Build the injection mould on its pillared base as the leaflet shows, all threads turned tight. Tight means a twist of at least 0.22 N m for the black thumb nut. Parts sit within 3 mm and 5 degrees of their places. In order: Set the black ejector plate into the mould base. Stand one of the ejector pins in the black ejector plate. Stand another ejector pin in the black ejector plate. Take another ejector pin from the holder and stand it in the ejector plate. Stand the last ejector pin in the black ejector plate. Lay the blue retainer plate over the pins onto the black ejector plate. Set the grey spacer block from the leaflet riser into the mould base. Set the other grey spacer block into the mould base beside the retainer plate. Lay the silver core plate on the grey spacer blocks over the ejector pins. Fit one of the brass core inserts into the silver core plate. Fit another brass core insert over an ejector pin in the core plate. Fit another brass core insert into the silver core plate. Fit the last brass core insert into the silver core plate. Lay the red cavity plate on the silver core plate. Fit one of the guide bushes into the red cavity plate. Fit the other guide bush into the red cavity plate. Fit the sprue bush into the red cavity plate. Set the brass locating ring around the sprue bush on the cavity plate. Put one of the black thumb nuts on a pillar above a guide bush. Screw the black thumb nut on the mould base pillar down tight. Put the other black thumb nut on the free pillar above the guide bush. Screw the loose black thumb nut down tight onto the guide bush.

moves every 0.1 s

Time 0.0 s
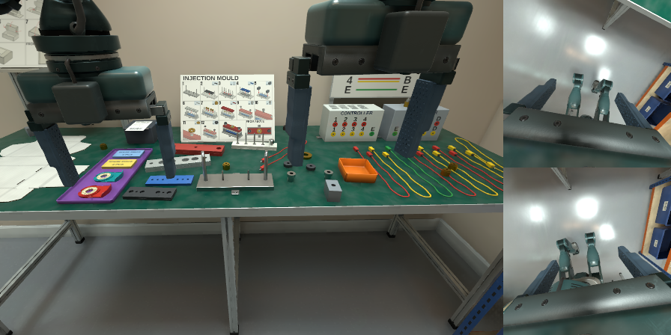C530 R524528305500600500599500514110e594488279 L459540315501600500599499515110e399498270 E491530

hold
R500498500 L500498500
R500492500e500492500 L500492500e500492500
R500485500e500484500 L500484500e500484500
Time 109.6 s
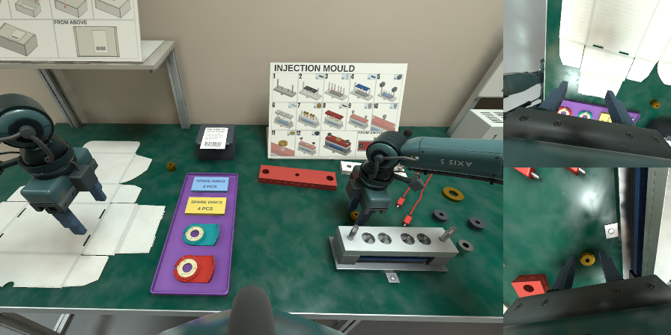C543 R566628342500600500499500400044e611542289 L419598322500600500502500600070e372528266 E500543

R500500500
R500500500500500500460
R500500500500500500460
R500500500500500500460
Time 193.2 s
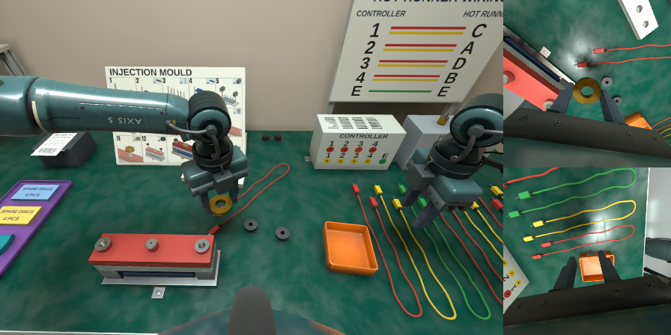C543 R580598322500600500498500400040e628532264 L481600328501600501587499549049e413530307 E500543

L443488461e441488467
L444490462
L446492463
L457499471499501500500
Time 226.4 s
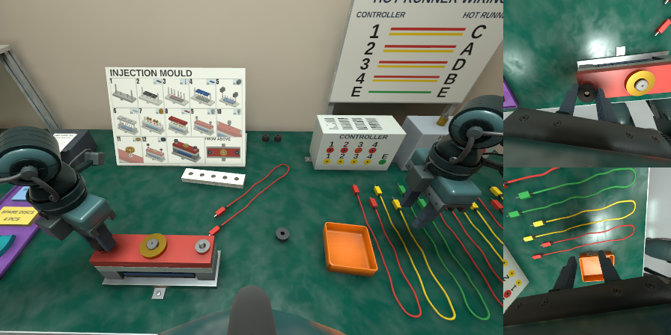C543 R580599322500600500498500400040e628532264 L428603309500600500594500465032e370532264 E500543

L501500499500536500500
L501500499500514500500
hold
hold
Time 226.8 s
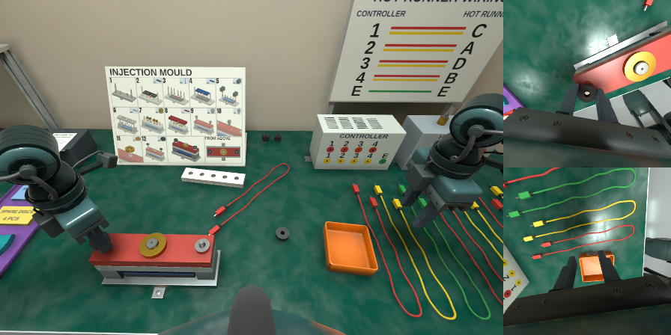C543 R580598322500600500498500400040e628532264 L428603310501600500578500437032e370530264 E500543

L501500499500500500512
hold
hold
hold
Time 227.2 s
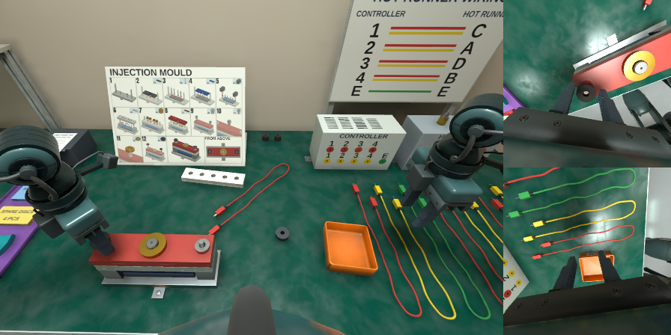C543 R580598322500600500498500400040e628532265 L428603309501600500578500437044e370530264 E500543

L500500500500496500500
L500500500500476500500
L500500500500454500500
L500500500500442500500e501499501
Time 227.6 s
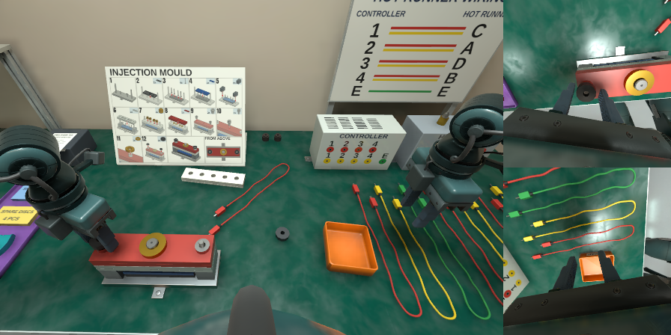C543 R580598322500600500498500400040e628532264 L429603309500600500597500476044e370531264 E500543

L500500500500440500500
L500500500500439500500
L500500500500439500500
L500500500500440500500e500498500
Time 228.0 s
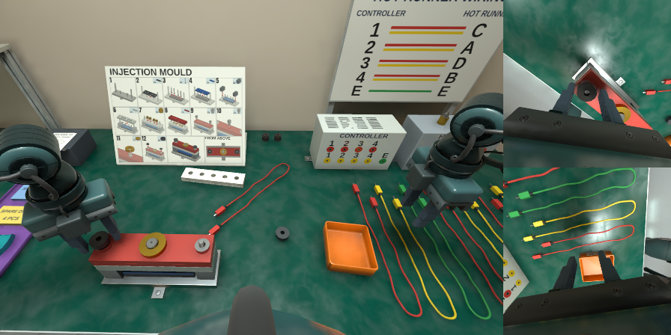C543 R580598322500600500498500400040e628532264 L429602309500600500581500559044e370531265 E500543

L500500500500440500500
L500500500500440500500
L500500500500440500500
L500500500501439500500e500499500
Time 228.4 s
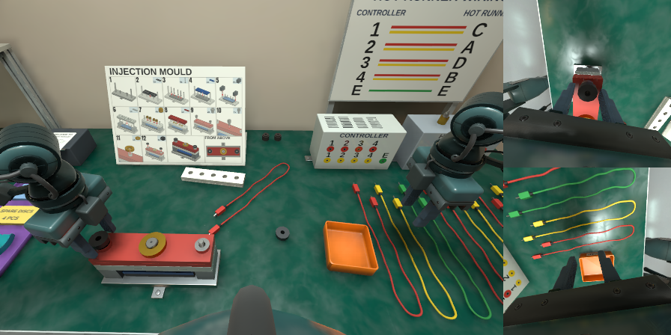C543 R580598322500600500498500400040e628532264 L429602309500600500508500600044e370531265 E500543

L500500500501439500500
L500500500500440500500
L500501500500440500500e500500500
L500500501501440500500
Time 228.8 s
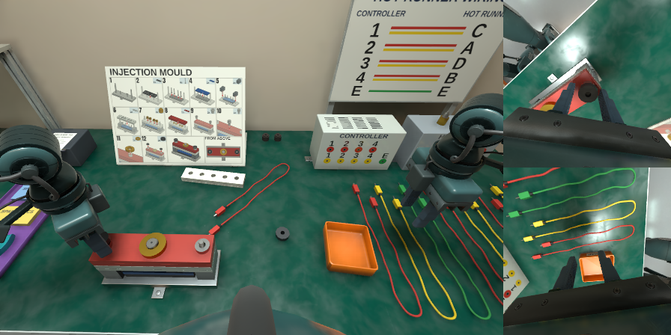C543 R580598322500600500498500400040e628532264 L429602309500600500429500570044e370531265 E500543

L500499500501440500500
L500499500500440500500e500499501
L500500500500440500500
L500500500500439500500
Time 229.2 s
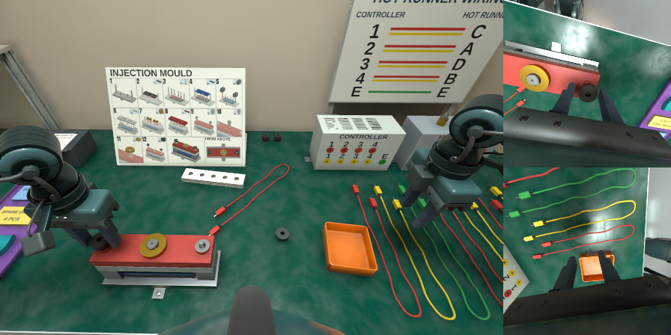C543 R580599322500600500498500400040e628532265 L429603309500600500400500491044e370531265 E500543

L500501500500439500500e500500500
L500500500500440500500
L500500500501440500500
L500500500501440500500e500499500
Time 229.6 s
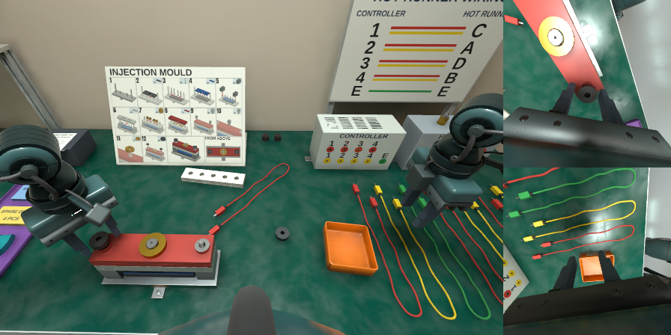C543 R580598322500600500498500400040e628532264 L429603309500600500434500425044e370531264 E500543

L500500500500444500500
L500500500500464500500
L500501500500485500460
L500500500500497500460
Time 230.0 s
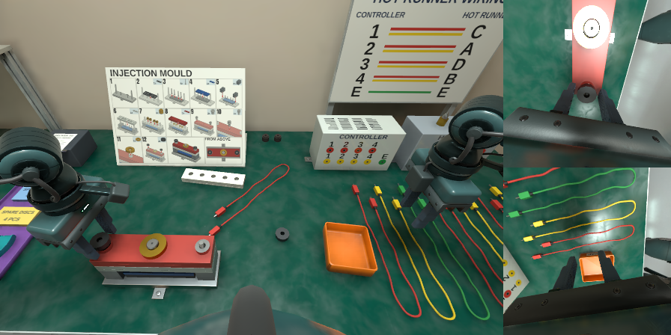C543 R580599322500600500498500400040e628533265 L429603309500600500483500401039e370532265 E500543

L500500500500500500460
L500500500500501500466
L500500500500504500500
L500500500500523500500
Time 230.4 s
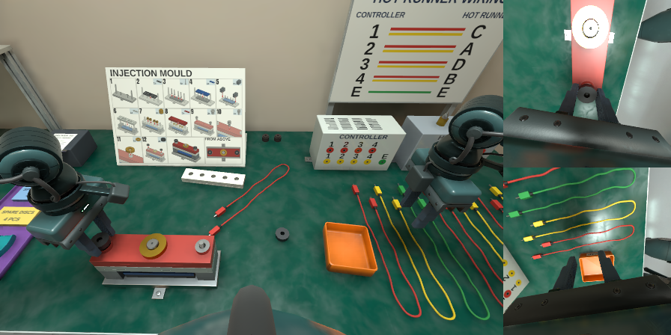C543 R580599322500600500498500400040e628533265 L429603309500600500481500402033e370532265 E500543

L500500500500544500500
L500500500499556500500e500498500
L500500500499558500500
L500500500500558500500
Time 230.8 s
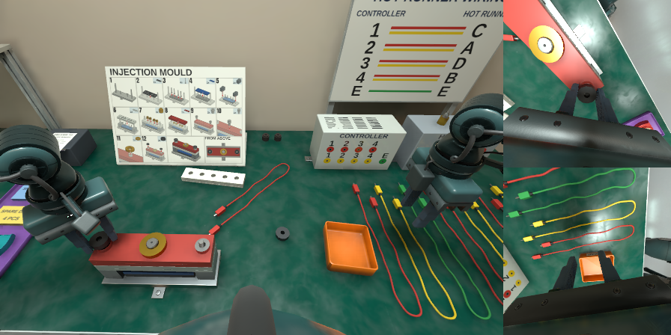C543 R580598322500600500498500400040e628532265 L428603309500600500415500447032e370531264 E500543

L500500500500557500500e501498501
L501500501500557500500
L501500501500558500500
L501500501500558500500
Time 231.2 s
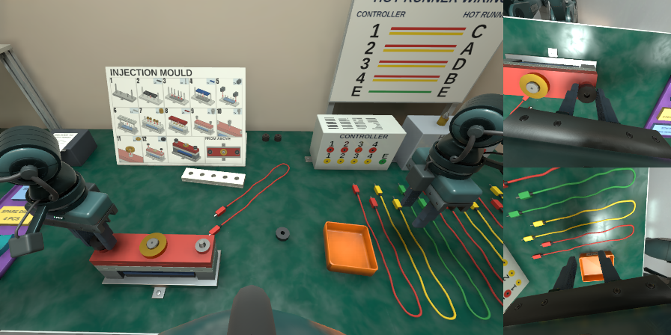C543 R580598322500600500498500400040e628532265 L428603309500600500404500526032e370531264 E500543

L501500501500558500500e501497501
L502500501500558500500
L502500501500558500500
L502500500500557500500
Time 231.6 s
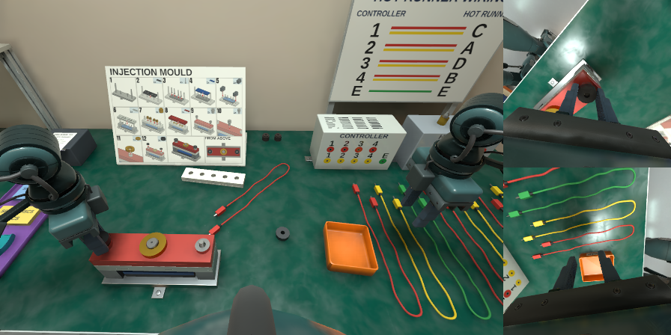C543 R580598322500600500498500400040e628532265 L428603309500600500445500584032e371531265 E500543

L503500500500557499500
L503500500500558499500e501498501
L503500500499558499500
L503500499499558500500
